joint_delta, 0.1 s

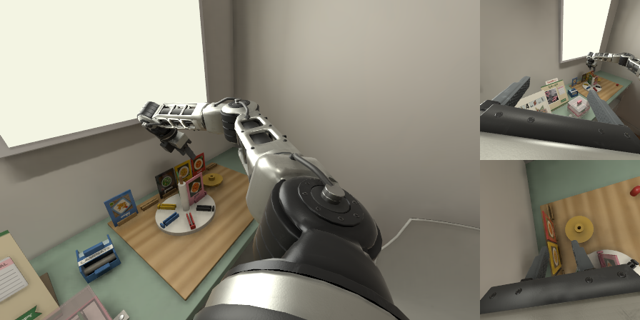R joints 101 62 -108 61 -114 91 105, 472 -615 157, -10 -53 -84, -96 27 -5, 44. L joints 19 58 46 135 -63 74 -11, 304 240 439, 60 -79 -11, -79 -57 -22, 110. Torso joints 332. Base. Head -70 28. Camera 71 -86 472, 29 -83 -47, -94 -33 0

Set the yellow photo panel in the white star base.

R481464504421502466471500 B500500500 E501500
